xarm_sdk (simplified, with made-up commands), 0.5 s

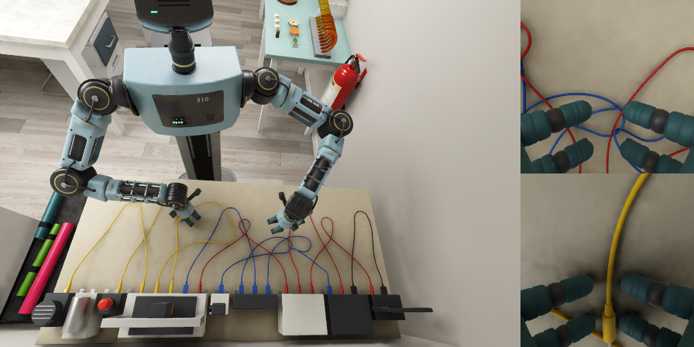R 311 -89 -8, 0 0 -100, 80 60 0, 20, tips 19 -18 108, 19 18 109, -19 18 109, -19 -18 109. L 451 278 101, 0 0 -100, -13 99 0, 22, tips 19 19 109, 19 -19 109, -19 -19 109, -19 19 109. Base. Camera 643 25 984, -42 21 -88, 21 97 13
right.set_servo_cartesian([310.5, -89.2, -7.8, 179.9, 0.2, 127.2])
right.set_gripper_position(150)
right.move_thumb(18.6, -17.9, 108.4)
right.move_index(18.6, 17.9, 108.5)
right.move_middle(-18.6, 17.7, 108.7)
right.move_ring(-18.6, -17.6, 108.6)
left.set_servo_cartesian([450.7, 278.1, 101.0, 179.9, 0.1, -172.4])
left.set_gripper_position(170)
left.move_thumb(18.6, 19.3, 109.0)
left.move_index(18.6, -19.3, 109.3)
left.move_middle(-18.6, -19.2, 109.0)
left.move_ring(-18.6, 18.8, 109.4)
base.move(0.0, 0.0, 0.0)

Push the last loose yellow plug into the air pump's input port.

right.set_servo_cartesian([310.2, -89.5, -10.9, 180.0, 0.1, 127.2])
right.set_gripper_position(26)
right.move_thumb(18.6, -9.1, 108.7)
right.move_index(18.6, 9.5, 108.7)
right.move_middle(-18.6, 8.4, 108.9)
right.move_ring(-18.6, -8.3, 108.8)
left.set_servo_cartesian([450.9, 277.9, 101.0, 179.8, 0.1, -172.5])
left.set_gripper_position(168)
left.move_thumb(18.6, 18.5, 109.1)
left.move_index(18.6, -18.8, 109.0)
left.move_middle(-18.6, -18.8, 109.3)
left.move_ring(-18.6, 18.4, 109.3)
